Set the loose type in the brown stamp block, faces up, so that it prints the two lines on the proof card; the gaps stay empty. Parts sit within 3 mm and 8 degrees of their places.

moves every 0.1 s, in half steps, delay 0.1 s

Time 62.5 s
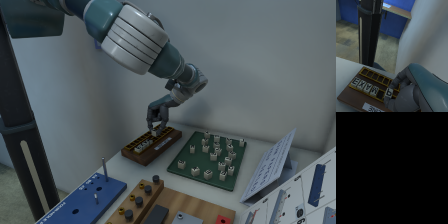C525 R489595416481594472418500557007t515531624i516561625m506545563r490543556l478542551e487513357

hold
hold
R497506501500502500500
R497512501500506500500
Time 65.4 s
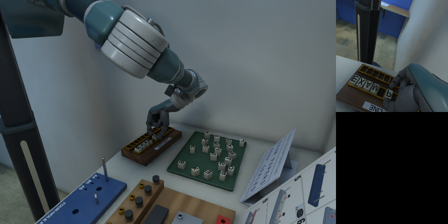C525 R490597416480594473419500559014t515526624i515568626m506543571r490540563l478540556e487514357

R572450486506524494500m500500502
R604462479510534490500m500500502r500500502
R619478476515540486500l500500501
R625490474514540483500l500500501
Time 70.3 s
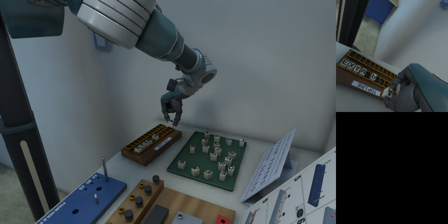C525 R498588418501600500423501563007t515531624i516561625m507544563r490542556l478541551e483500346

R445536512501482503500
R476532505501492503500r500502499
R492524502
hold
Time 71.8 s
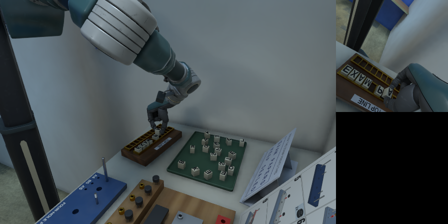C525 R492598420500600499419500558007t515531624i516561625m507545563r490543556l478541551e483507348

R498510503
R498508503
R496508502
R497506501501500498500
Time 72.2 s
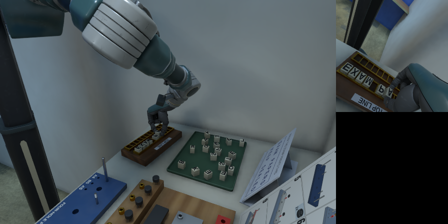C525 R492600420500600499419500558007t515531624i516561625m507545563r490543556l478541551e483509349

R497504501
hold
hold
hold
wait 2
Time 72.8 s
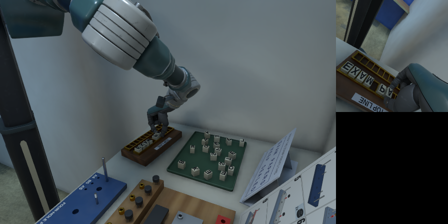C525 R492600420500600500419500558007t515531624i516561625m507545563r490543556l478541551e482509349

hold
R497500501
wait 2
R497500501
R497502501t501510497i501491497
Rt500503499i500497499
Rt500499500i500501500
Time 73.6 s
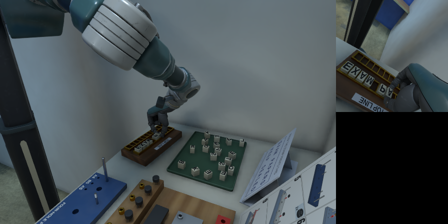C525 R492601420500600500419500558008t515530624i515561625m507545563r490543556l478541551e482509349

Rt500499500i500501500
Rt500498500i500502500
Rt500498500i500502500
Rt500496500i500504500
Rt500497500
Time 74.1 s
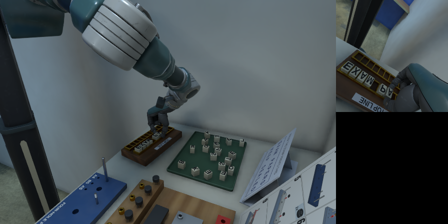C525 R492601420500600500419500558011t515528624i515564625m507545563r490543556l478541551e482509349

Rt500499500i500503500m500500502r500498502l500499501
Rm500500506r500499504l500499503
R497496501m500500507r500498507l501497504
R499480502m500500506l501499506
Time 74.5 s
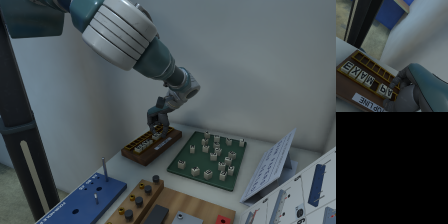C525 R492601420500600500419500558015t515526624i515567625m507544566r490542558l478540553e482509349

R504462500500502500500m500500502r500499503l500500504
R534448496500514500500m499500502r500500502l500500503
R568448493500530500500m499500502r500500502l500500502
R602462491502542501500
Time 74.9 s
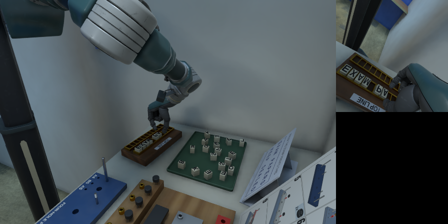C525 R499592420500600500425501566015t515526624i516568625m506544571r490541564l478539558e483504347

R620478492502546501500m500500502r500500502l501500501
R627492491500548500500m500500502
R626496493500548500500r500499501
R625502490500548500500r500499501
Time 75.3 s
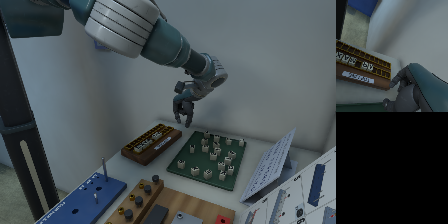C525 R520590418499600500446500584015t515526624i516568625m506544573r490541565l479539559e485506350

R623508489501548498500m500500501
R621518490499548497500
R612526492499546497500
R586536494498536499500
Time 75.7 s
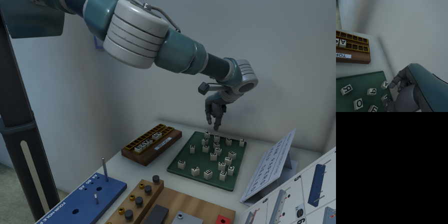C525 R548593416499600500481500598014t515526624i516568625m506544574r490540566l479539559e490513360

R556542495499524497500
R524538498499512497500
R507528499
R497514501
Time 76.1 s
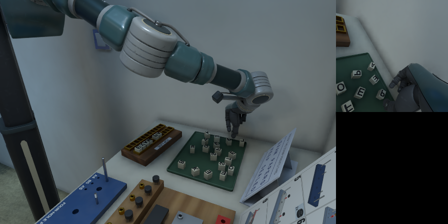C525 R556601416500600500492500600014t515526624i516568625m506544574r490540566l479539559e492518368

hold
hold
hold
R494508503500498500500
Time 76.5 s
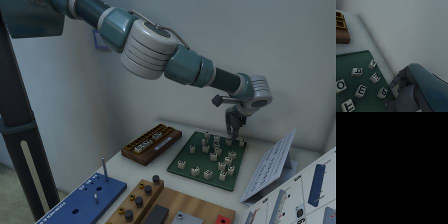C525 R556602416500600500492500600014t515526624i516568625m506544574r490540566l479539559e492519368

R490516506500496500500
R489522507
R494520503
R497516501
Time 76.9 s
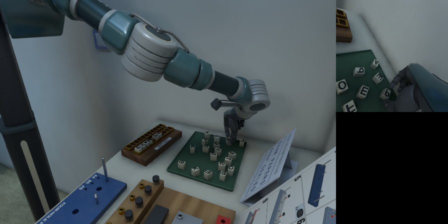C525 R555606416500600500490500600014t515526624i516568625m506544574r490540566l479539559e492521370

R497510501t500502500i499497500
Rt500505500i500495500
Ri500495500
Rt500504500i501494500
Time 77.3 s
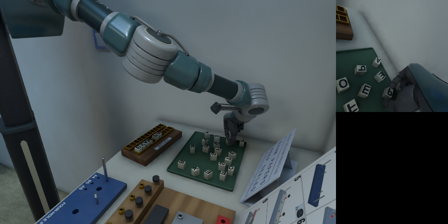C525 R555607416500600500490500600009t515530624i515564626m506544574r490540566l479539559e492522371

Rt500504500i500494500
Rt500502499i500496499
Rt501507498i501493497m500500498r500501498l500500499
Rt501512496i502489495m500500497r500500497l500500497
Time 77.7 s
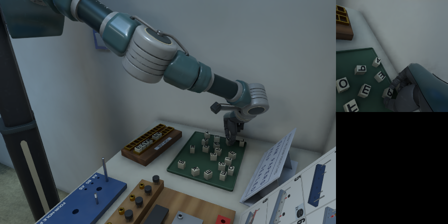C525 R555607416500600500490500600008t515530624i515561626m506544574r490540566l479539559e492522371

R497494501t501513496i502489496
R497478501t501513496m500500497r500500497
R493456501500498500500m500500497r500500497l501501498
R470430504500490500500m500500497l501501498
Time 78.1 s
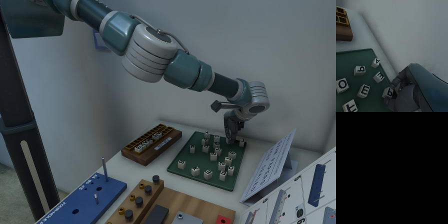C525 R555603416500600500490500600006t515531624i516561625m506544570r490540562l479539556e492520369

R443418507500478500500i501488497m500500497r500500497l501501498
R409426510500464500500m500500497l500500498
R384448514500452500500
R367468519500448500500i502488496m500500497r500501497l500500498
